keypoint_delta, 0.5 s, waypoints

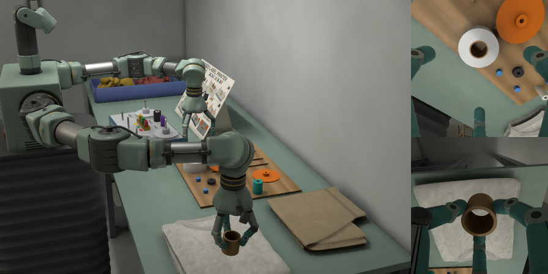R 65 692 981, 0 100 0, -96 0 27, 37, tips 0 -26 146, 22 13 147, -25 14 146. L -39 703 1676, 0 100 0, 100 0 4, 120, tips 0 68 147, 59 -34 146, -59 -34 147. Base. Camera 866, 0 40 92, 100 0 0

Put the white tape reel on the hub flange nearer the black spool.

R500500500487500504514500496t500509497i488492495m511493496 L500584502504500500495500499t500500500i500500500m500500500 B500500500
